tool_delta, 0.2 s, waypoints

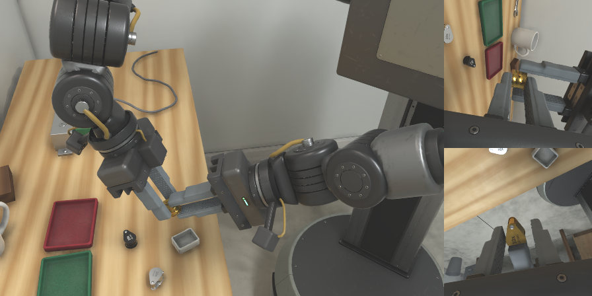R -86 494 435, 41 91 -8, 13 3 99, 33. L -61 493 427, -90 42 9, -42 -90 8, 17. Camera 692, 0 66 75, 100 0 0

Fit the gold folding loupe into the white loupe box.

R499497496500500499500 L500500500500500500493
